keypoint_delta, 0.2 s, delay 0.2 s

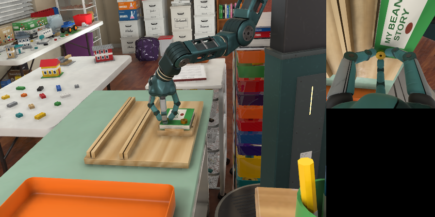R -33 496 1084, 0 100 0, 86 0 -52, 24, tips 0 -21 152, 18 11 152, -16 9 153. Base. Camera 1340, -3 39 92, 100 8 0

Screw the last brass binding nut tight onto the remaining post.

R501500501497500468499500532t500500500i499500501m505497500 B500500500
